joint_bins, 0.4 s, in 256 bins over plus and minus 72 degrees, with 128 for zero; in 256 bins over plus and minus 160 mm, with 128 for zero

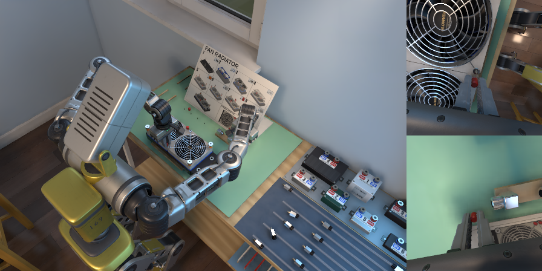R joints 83 11 -90 37 87 -84 29, 607 -152 810, 0 0 -100, 4 100 0, 11. L joints 101 29 -103 117 -85 78 -7, 355 68 874, 1 -1 -100, -100 5 -1, 11. Torso joints 336. Base. Camera -138 -571 1938, 46 41 -79, 66 -75 0

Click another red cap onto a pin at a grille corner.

128 129 128 131 128 128 129 0 131 129 131 129 132 131 128 0 128 128 128 128
